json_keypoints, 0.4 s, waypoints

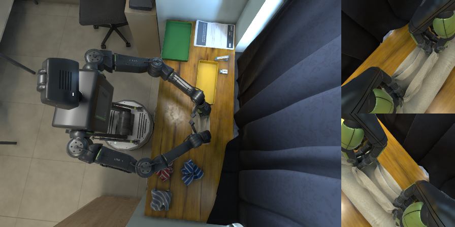R 653 -94 788, -16 1 -99, 93 35 -15, 0, tips 16 45 122, 22 56 126, 4 53 125, -13 50 121, -27 52 109. L 644 51 790, -22 -1 -98, -93 30 21, 0, tips 14 -44 122, 20 -55 125, 4 -54 124, -13 -52 122, -27 -53 109. Base. Camera 467 -190 1922, -2 20 -98, 100 8 0
{"right": {"points": [672.4, -94.7, 906.4, 643.4, -97.2, 789.6, 661.9, -90.3, 786.6], "thumb": [15.8, 44.7, 122.1], "index": [22.4, 56.1, 125.7], "middle": [3.7, 52.9, 124.5], "ring": [-12.7, 49.6, 121.5], "little": [-27.2, 51.9, 109.3]}, "left": {"points": [670.9, 52.8, 907.2, 635.1, 54.1, 792.2, 653.8, 48.1, 788.1], "thumb": [13.9, -44.5, 121.5], "index": [20.3, -55.0, 124.6], "middle": [3.9, -53.5, 123.7], "ring": [-12.7, -51.6, 121.6], "little": [-27.4, -52.7, 109.2]}, "base": [0.0, 0.0, 0.000]}

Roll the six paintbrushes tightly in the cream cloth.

{"right": {"points": [677.8, -93.9, 898.5, 649.3, -96.6, 781.6, 667.9, -89.9, 778.6], "thumb": [17.5, 58.9, 116.0], "index": [20.4, 43.9, 121.0], "middle": [4.0, 49.8, 123.1], "ring": [-12.7, 50.1, 121.5], "little": [-27.5, 53.3, 109.3]}, "left": {"points": [678.7, 53.3, 899.3, 642.5, 54.9, 784.4, 662.4, 48.5, 780.0], "thumb": [16.9, -57.6, 115.8], "index": [20.2, -45.3, 120.8], "middle": [4.2, -51.0, 122.5], "ring": [-12.7, -51.5, 121.6], "little": [-27.3, -53.6, 109.2]}, "base": [0.6, 0.0, 0.000]}
